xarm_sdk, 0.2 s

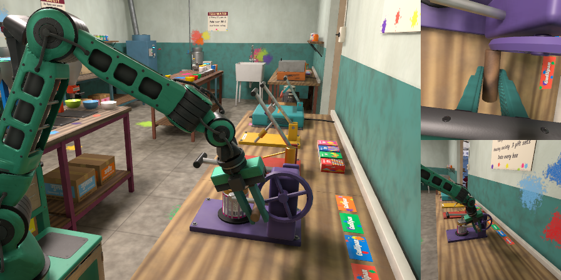R 851 168 129, 37 20 -91, 93 -7 36, 26. Camera 921 -630 587, -23 93 -29, 97 25 0
arm.set_servo_cartesian([851.4, 167.8, 128.7, 158.4, -12.0, 90.4])
arm.set_gripper_position(170)

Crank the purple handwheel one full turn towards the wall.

arm.set_servo_cartesian([850.4, 168.1, 166.4, 158.3, -12.2, 89.9])
arm.set_gripper_position(150)
